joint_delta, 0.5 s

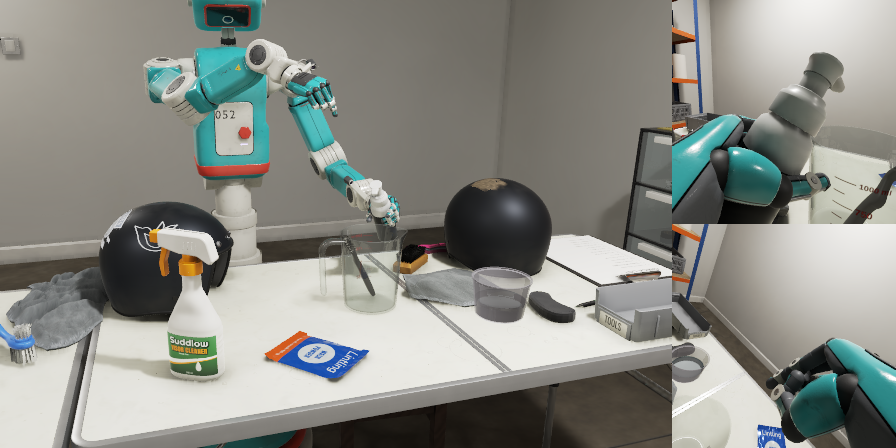R joints 83 -6 -49 60 43 -59 42, 475 129 364, 14 50 -86, 91 27 31, 0, tips 14 29 53, 11 31 82, 4 29 49, -7 27 43, -15 26 40. L joints 2 23 3 86 18 1 63, 417 249 144, 80 -45 -39, -59 -72 -38, 22, tips 19 -7 83, 16 -48 83, 3 -30 74, -7 -28 72, -17 -31 69. Torso joints 352. Camera 1495 -176 468, -92 28 -28, 29 96 0

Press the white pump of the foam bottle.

R517452405382549682509500t501500500i500500500m500500500r500499500l499500500 L646747311548676363578485t493482499i500503500m500510488r502511489l506511492
